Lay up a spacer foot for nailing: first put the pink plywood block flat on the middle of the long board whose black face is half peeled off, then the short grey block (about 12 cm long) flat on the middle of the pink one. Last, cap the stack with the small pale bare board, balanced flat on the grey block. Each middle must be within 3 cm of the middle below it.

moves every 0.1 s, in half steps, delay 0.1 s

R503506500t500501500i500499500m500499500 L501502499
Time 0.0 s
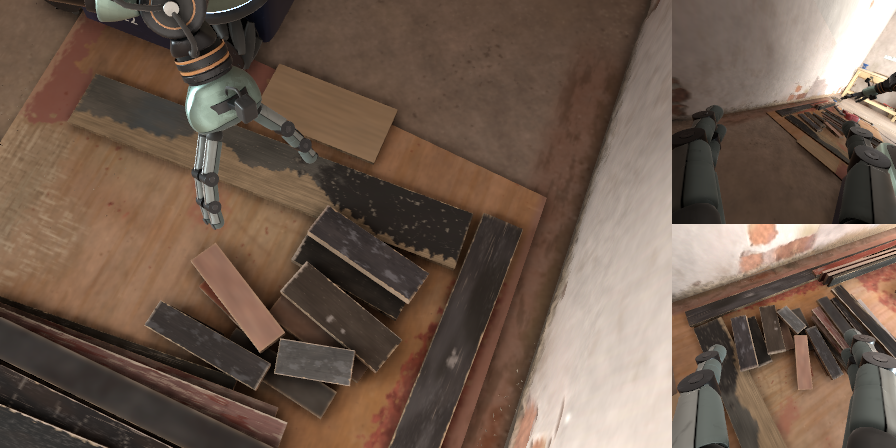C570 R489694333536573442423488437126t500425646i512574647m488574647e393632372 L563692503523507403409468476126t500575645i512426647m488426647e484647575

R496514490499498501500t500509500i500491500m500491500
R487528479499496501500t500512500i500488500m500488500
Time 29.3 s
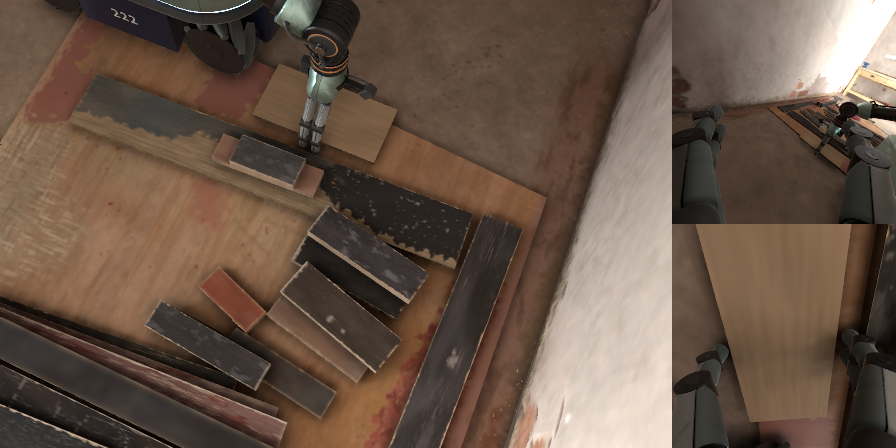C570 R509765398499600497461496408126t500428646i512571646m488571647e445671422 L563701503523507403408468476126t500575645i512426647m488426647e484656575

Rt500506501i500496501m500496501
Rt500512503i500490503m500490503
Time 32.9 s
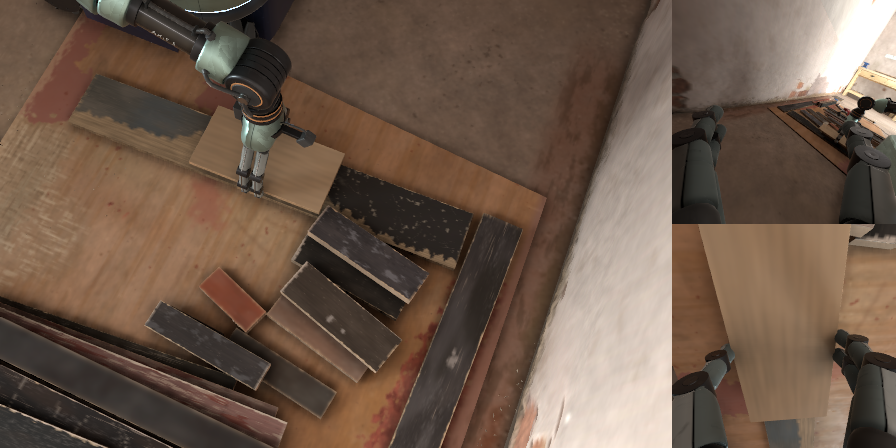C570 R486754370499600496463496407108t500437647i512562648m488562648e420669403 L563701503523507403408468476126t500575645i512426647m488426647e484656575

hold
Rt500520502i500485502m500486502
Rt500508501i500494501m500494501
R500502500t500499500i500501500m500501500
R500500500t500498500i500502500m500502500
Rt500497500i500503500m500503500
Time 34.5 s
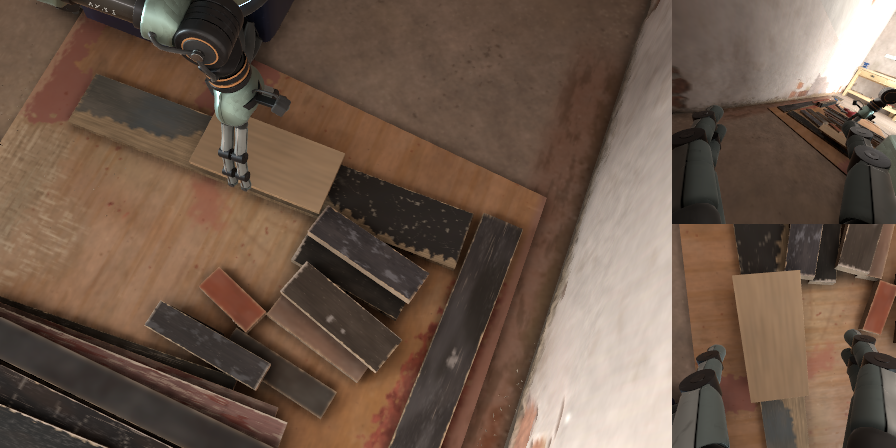C570 R484733367523596483459494409126t500425646i512574647m488573647e400660398 L563701503523507403408468476126t500575645i512426647m488426647e484656575

R490462487488498467500
R493466487489496472500
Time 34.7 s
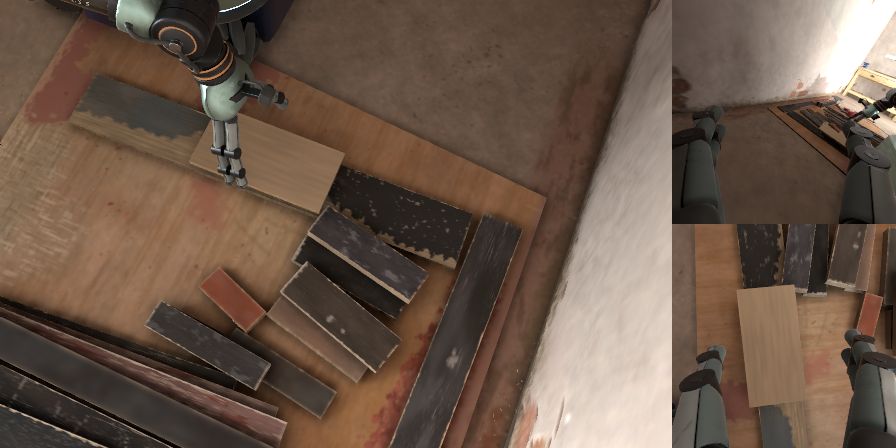C570 R484729366535591478458494409126t500425646i512574647m488573647e393655395 L563701503523507403408468476126t500575645i512426647m488426647e484656575

R496472487492496474500
R497478491495496480500
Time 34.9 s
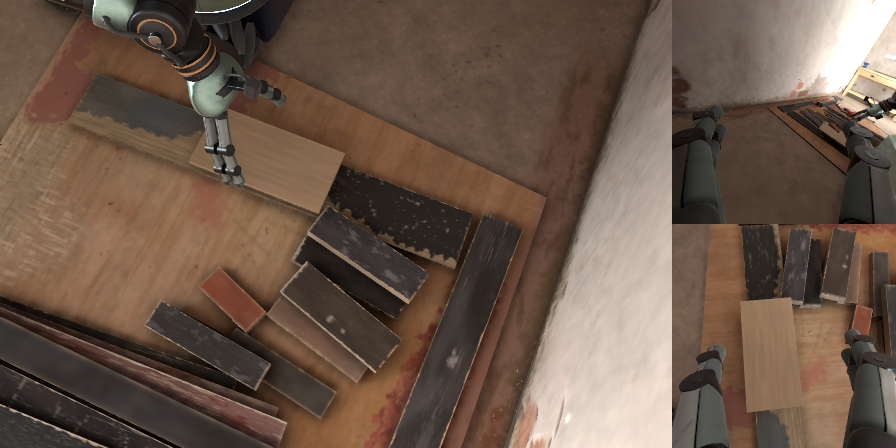C570 R483725364543587475459495409126t500425646i512574647m488574647e387649391 L563701503523507403408468476126t500575645i512426647m488426647e484656575

R499486496497494486500
R500496497499496493500
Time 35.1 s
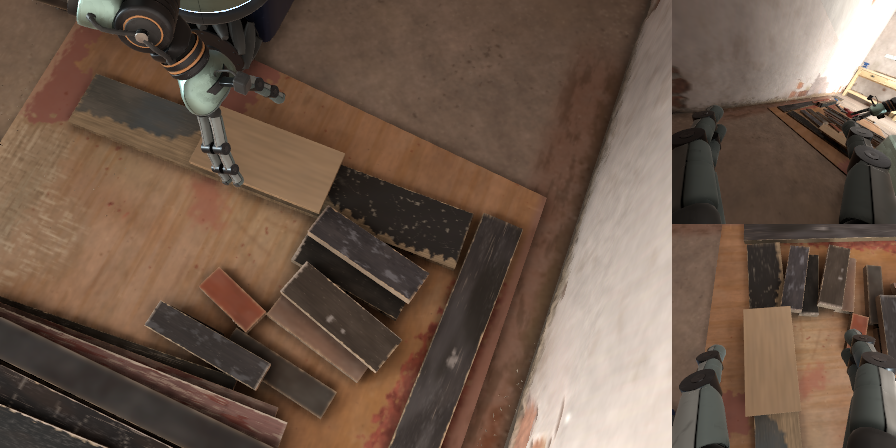C570 R483722364550583474460496408126t500425646i512574647m488574647e383644388 L563701503523507403408468476126t500575645i512426647m488426647e484656575

R500502500
hold
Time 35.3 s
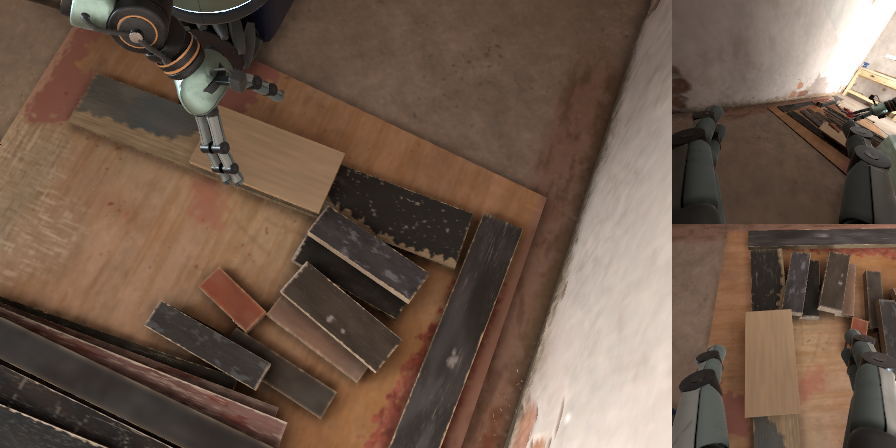C570 R483721364552582475461496408126t500425646i512574647m488574647e382641386 L563701503523507403408468476126t500575645i512426647m488426647e484656575

R501506499
hold
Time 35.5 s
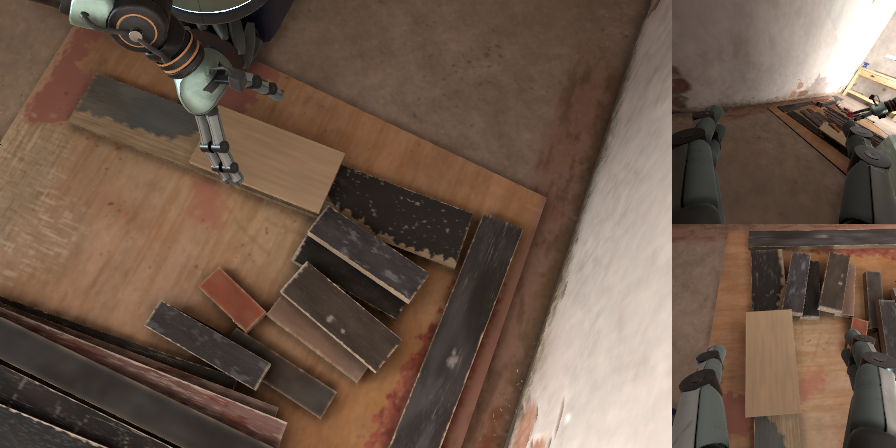C570 R483721364552582475461496408126t500425646i512574647m488574647e382641386 L563701503523507403408468476126t500575645i512426647m488426647e484656575

hold
hold
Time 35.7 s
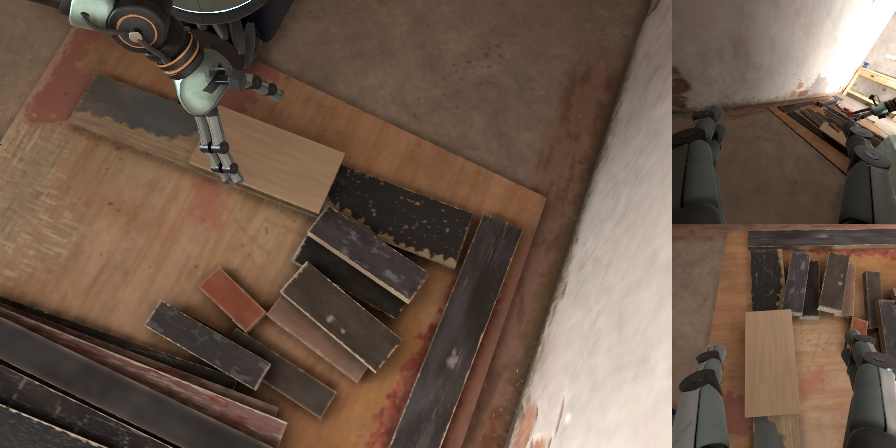C570 R483721363552582475461496408126t500425646i512574647m488574647e382641386 L563701503523507403408468476126t500575645i512426647m488426647e484656575

hold
hold
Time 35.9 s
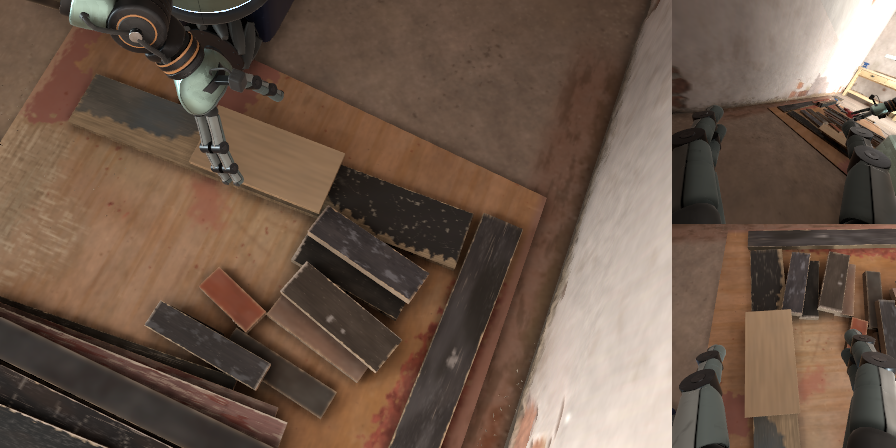C570 R483721363552582475461496408126t500425646i512574647m488574647e382641386 L563701503523507403408468476126t500575645i512426647m488426647e484656575

hold
hold
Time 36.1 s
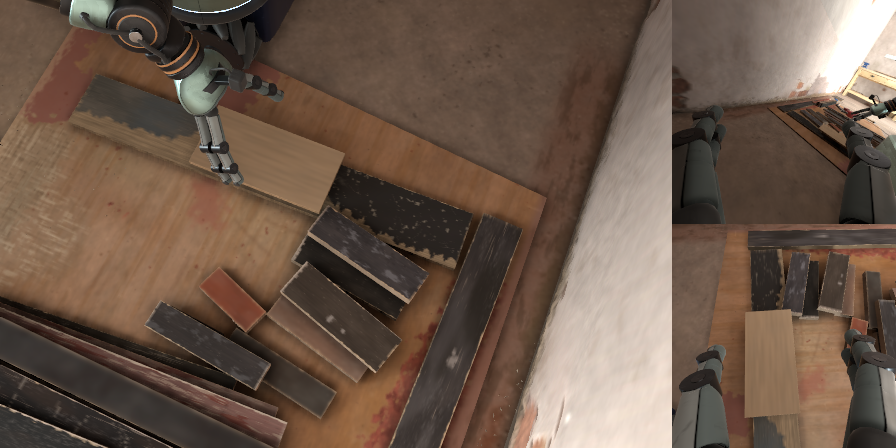C570 R483721363552582475461496408126t500425646i512574647m488574647e382641386 L563701503523507403408468476126t500575645i512426647m488426647e484656575

done
